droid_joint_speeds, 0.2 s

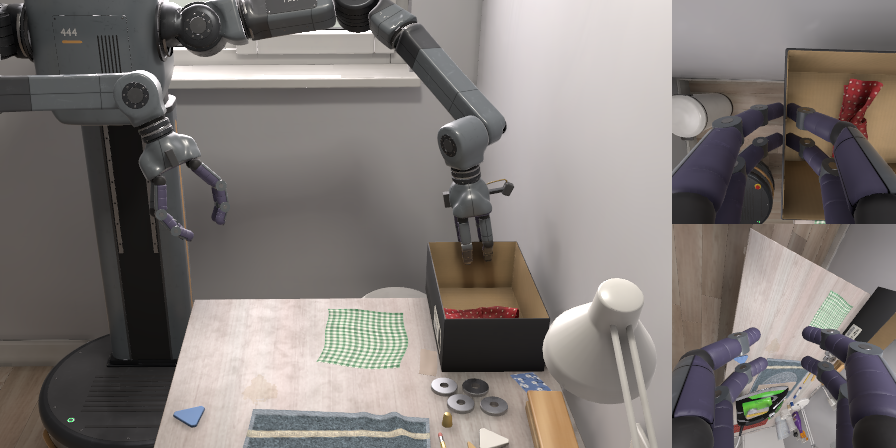R joints 85 9 -91 104 73 -68 -14, 529 274 993, 16 39 -91, -38 87 30, 52, tips 22 -39 176, 22 33 176, -22 33 176, -22 -33 176. L joints 22 104 -64 70 -69 53 -34, 365 831 836, 0 18 -98, 100 0 0, 0, tips 22 9 176, 22 -8 176, -22 -9 175, -22 9 176. Torso joints 645. Camera 1992 522 1687, -90 0 -43, 1 100 -1

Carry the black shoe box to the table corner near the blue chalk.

[-0.16, -0.17, -0.12, -0.16, -0.30, 0.34, -0.10, 0.71, 0.000, 0.004, -0.010, 0.000, -0.044, -0.015, 0.000, -0.044, -0.015, 0.000, 0.044, -0.015, 0.00, 0.00, -0.01, 0.00, 0.00, -0.01, 0.00, 1.00, 0.000, -0.024, -0.015, 0.000, 0.033, -0.021, 0.000, 0.031, -0.019, 0.000, -0.027, -0.023, 0.006]
